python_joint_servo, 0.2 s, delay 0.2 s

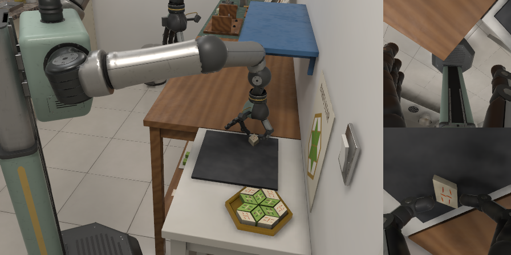R joints 102 19 -120 65 -70 20 18, 662 -193 34, 2 -1 -100, -48 88 -2, 33, tips 0 -26 129, 23 103 129, 0 24 131, -23 103 129. L joints 141 23 -117 108 -72 42 -100, 473 108 272, 0 0 -100, 0 -100 0, 126, tips 0 76 145, 23 -74 147, 0 -74 147, -23 -74 147. Torso joints 687. Base. Camera 34 -1141 741, 32 79 -52, 93 -37 2
right.servo_j([1.779, 0.325, -2.093, 1.129, -1.225, 0.340, 0.318])
right.gripper.move(0.033)
right.move_thumb(0.000, -0.026, 0.129)
right.move_index(0.023, 0.103, 0.129)
right.move_middle(0.000, 0.024, 0.131)
right.move_ring(-0.023, 0.103, 0.129)
left.servo_j([2.459, 0.407, -2.043, 1.883, -1.253, 0.737, -1.742])
left.gripper.move(0.126)
left.move_thumb(0.000, 0.076, 0.145)
left.move_index(0.023, -0.074, 0.147)
left.move_middle(0.000, -0.074, 0.147)
left.move_ring(-0.023, -0.074, 0.147)
torso.move(0.687)
base.move(0.000, 0.000, 0.000)

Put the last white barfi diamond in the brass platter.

right.servo_j([1.769, 0.321, -2.097, 1.119, -1.220, 0.340, 0.310])
right.gripper.move(0.032)
right.move_middle(0.000, 0.023, 0.131)
left.servo_j([2.458, 0.406, -2.044, 1.882, -1.253, 0.737, -1.743])
base.move(0.000, 0.000, 0.001)
